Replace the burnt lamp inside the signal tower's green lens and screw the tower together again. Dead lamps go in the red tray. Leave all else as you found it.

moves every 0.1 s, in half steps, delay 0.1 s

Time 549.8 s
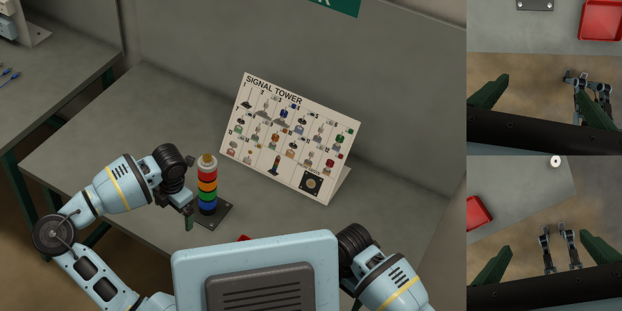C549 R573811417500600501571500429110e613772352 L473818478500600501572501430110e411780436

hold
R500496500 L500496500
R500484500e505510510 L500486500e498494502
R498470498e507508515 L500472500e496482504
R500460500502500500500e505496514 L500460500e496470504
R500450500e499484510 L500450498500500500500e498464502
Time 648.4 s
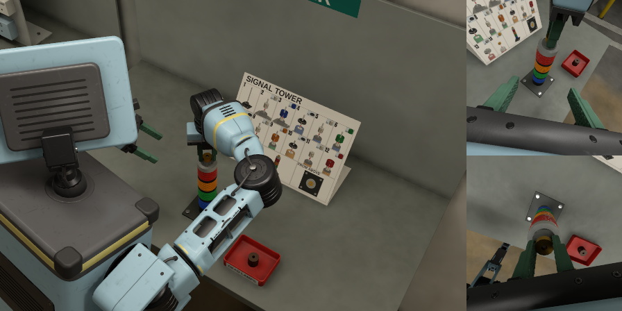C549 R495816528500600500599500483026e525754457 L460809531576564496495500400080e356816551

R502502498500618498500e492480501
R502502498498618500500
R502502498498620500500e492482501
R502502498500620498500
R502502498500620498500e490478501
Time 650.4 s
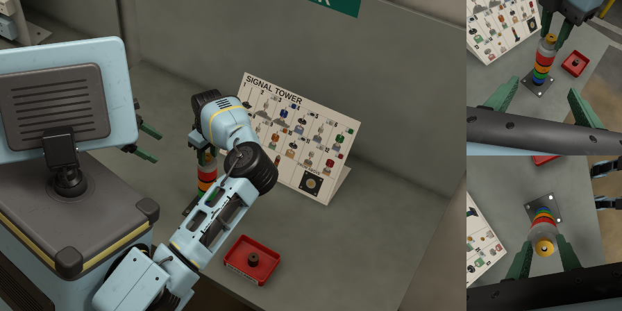C549 R495817528500600500448499415039e522746457 L460809531577564496495500400080e356817551

R500500500500382500500
R500502500500382502500e510520499
R500500502500380502500
R500498500500380500500
R500502500500382500500e506516500
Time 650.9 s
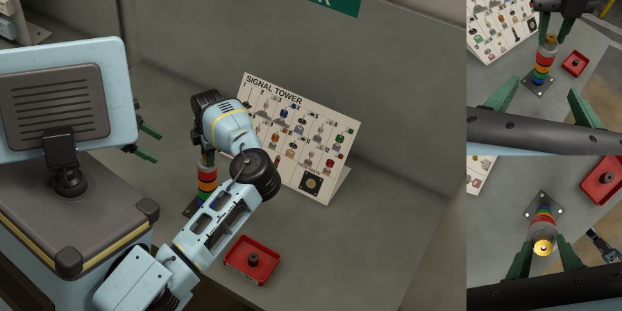C549 R496817528500600500553500415039e525752457 L460809531577564496495500400080e356817551

R500500500500382500500
R500500500500380502500
R500502500500380502500e504516502
R500500502500382500500
R498498502500382500500
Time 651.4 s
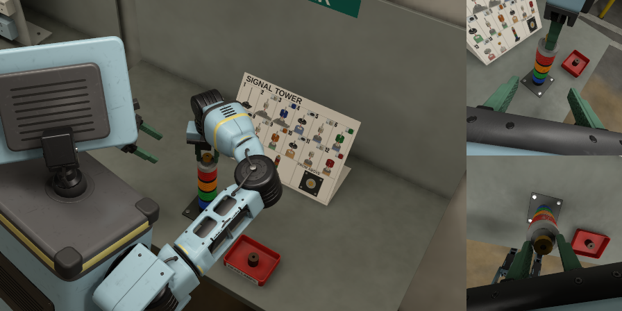C549 R496817528500600500600500510039e526756457 L460809531577564496495500400080e356816550

R498502500500380500500e504514502
R500500500500380500500
R500500500500380500500e502508500
R500500500500382500500
R500500500500382500500
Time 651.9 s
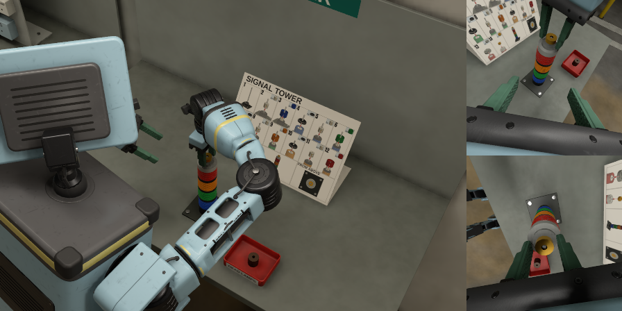C549 R495817528500600500535500594039e527759457 L460809531577564496495500400080e356816551

R500502500500380500500e504510500
R500500500500380500500
R500500500500382500500
R500498500500382502500e500506500
R500500500500380502500
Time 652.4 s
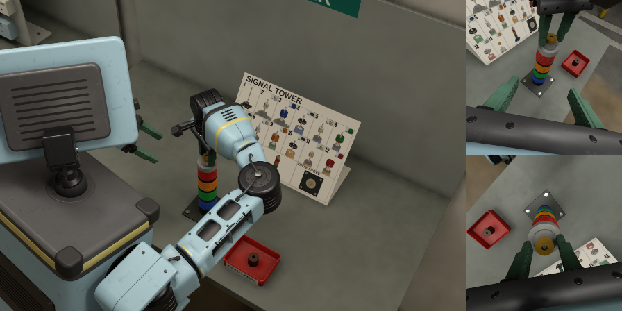C549 R495817528500600500432500573039e527762457 L460809531577564496495500400080e356816551

R500500500500380500500
R500504500500382500500e502508502
R500500500500390500480
R500500500500430500500
R500498500500474500500
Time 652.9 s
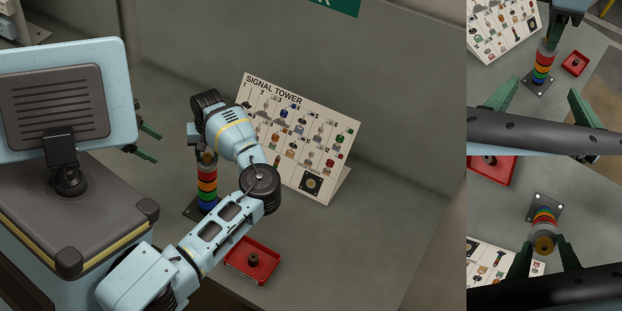C549 R495817528500600500402500478030e528764458 L460809531576564496495500400080e356817551

hold
R500500500500508500500
R500500500500550500494
R500500500500594500500e498490498
R500500500500616500500
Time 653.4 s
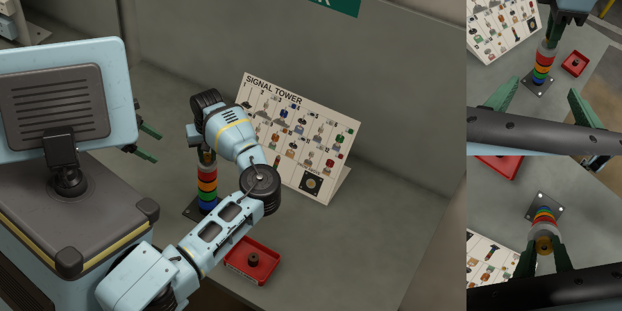C549 R495817528500600500400500498025e527763458 L460809531577564496495500400080e356817551

R500500500500618500500
R500500500500618500500e500490500
R500500500500620498500
R500500500500620498500
R502500500500620498500e498488498
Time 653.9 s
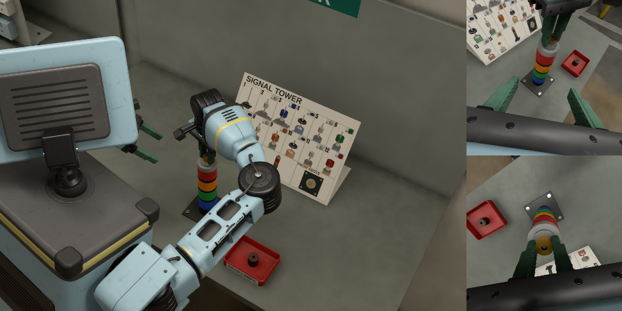C549 R495817528500600500454500589025e527762457 L460809531576564496495500400080e356817551

R502500500500620500500
R502500498500620500500e498484498
R502500498500618498500
R502500498498618498500
R502500498498620500500e496486500
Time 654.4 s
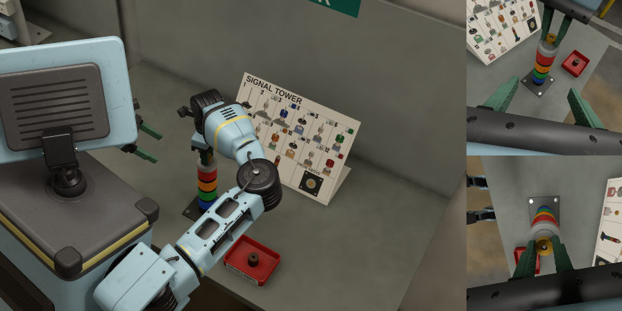C549 R495817528500600501558500581025e527758457 L460809531577564496495500400080e356816551

R502500498500620500500
R502500498500620500500
R502500498498620500500e494484500
R502500498498618500500
R502500498500618498500
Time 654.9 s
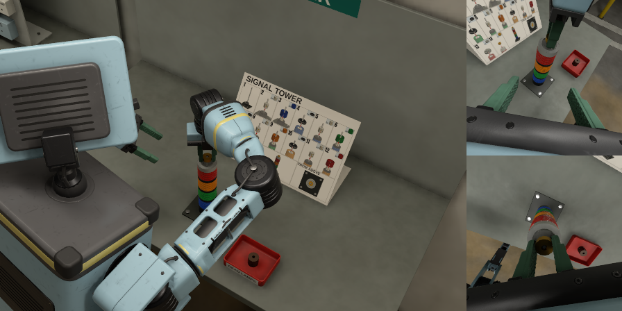C549 R495817528500600500599500483025e525754457 L460809531577564496495500400080e356816551

R502500498500620498500e494480500
R502500498498620498500
R502500498498620500500e490478501
R502500498500620498500
R502500498500620498500
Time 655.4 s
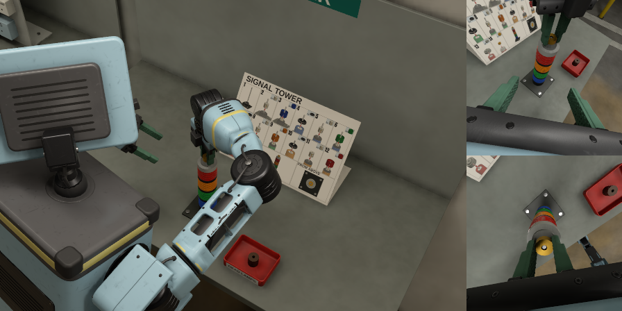C549 R495817528500600500529500404025e524749457 L460809531577564496495500400080e356816551

R502500498498618498500e490480501
R502500498498618500500
R502502498498612500500e486476501
R502500498498570498500
R502500498498526498500
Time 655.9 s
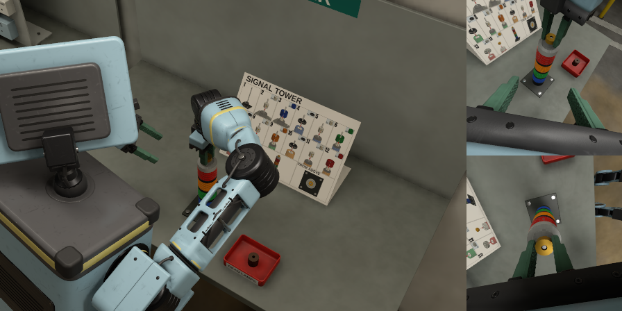C549 R495817528499600500432500427025e521744457 L460809531577564496495500400080e356816551

hold
hold
R502500498500498500515
hold
hold
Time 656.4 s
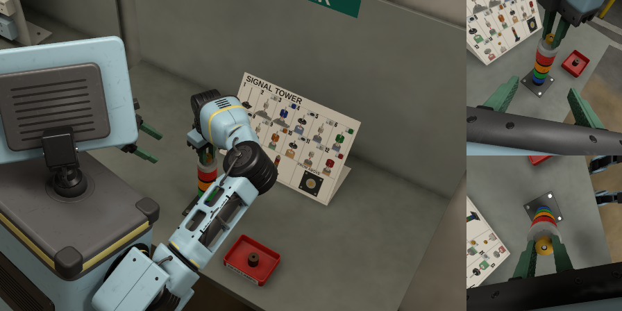C549 R496817528500600500428500430038e521744457 L460809531577564496495500400080e356817551

hold
R498500500500492500500
R500500500500452500500
R500500500500406500500
R500500500500384500500e510522501
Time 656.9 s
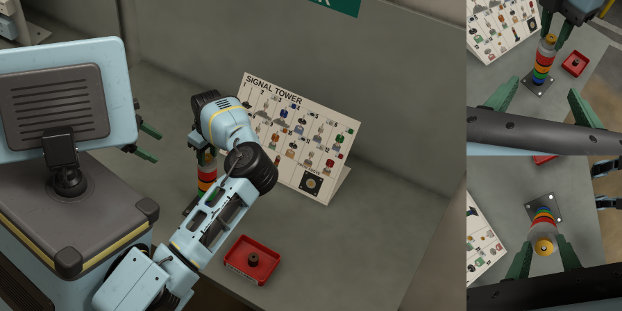C549 R496817527500600500448500415040e522747457 L460809531577564496495500400080e356817551

R500502500500382500500
R500500500500382500500e506518502
R500502500500380500500
R500498502500380500500e506516502
R500502500498382500500
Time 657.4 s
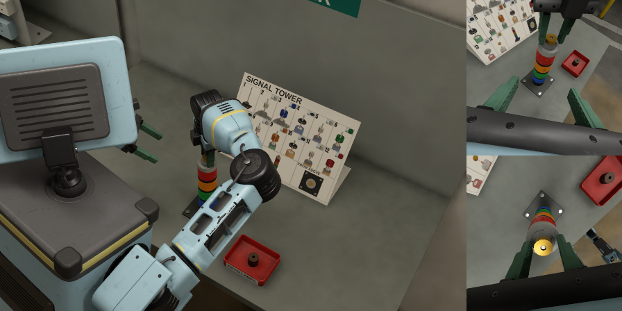C549 R496817527500600500553500415040e525752457 L460809531577564496495500400080e356816550

R500500500500382500500e506516502
R498500500500380502500
R498500500500380500500e502514502
R500502500500382500500
R500498502500382500500e502510500
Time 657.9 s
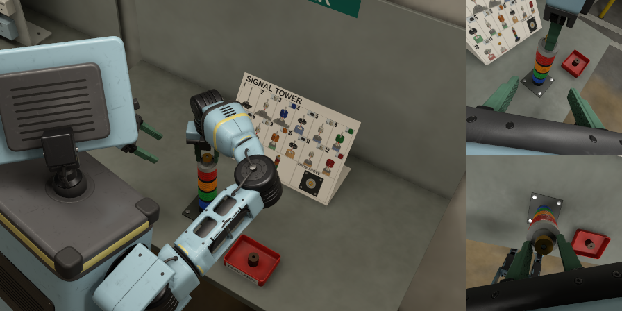C549 R495817528500600500600500510040e526756457 L460809531577564496495500400080e356816551

R500500500498380500500
R500500500500380500500
R500502500500382500500e504510500
R500500500500382500500
R500500500500380500500
